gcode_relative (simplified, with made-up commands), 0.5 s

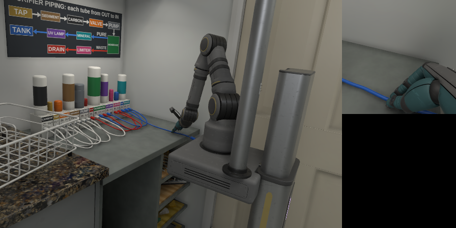R 386 -224 12, 64 0 -77, 0 -100 0, 0, tips 14 33 106, 14 45 106, 5 37 58. Base. Camera -251 924 447, 48 -84 -26, -85 -52 9

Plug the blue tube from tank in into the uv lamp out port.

G91 G1 X1.6 Y3.3 Z20.3 A0.1 B-0.1 C-1.5 S0.0
M100 (thumb) -1.9 -9.0 8.8
M100 (index) -2.2 8.1 9.6
M100 (middle) 0.0 0.1 -3.9
